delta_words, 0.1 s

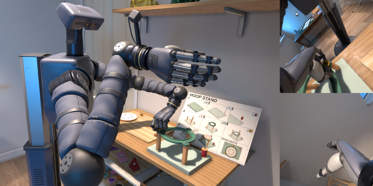R 152 45 480, 100 0 -3, -3 7 -100, 96, tips 15 -12 123, 21 106 124, 4 106 125, -13 107 122, -28 104 102. L 121 472 995, 0 100 -1, 84 1 55, 10, tips 18 -29 106, 18 -63 108, 6 -44 63, -10 -41 56, -22 -40 51. Base. Camera 600, 1 26 96, 100 -4 0

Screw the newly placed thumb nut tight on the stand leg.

R right 0 L left 1 cw 19 close 10t500492496i501510496m500500500r500498499l500499500 B500500500
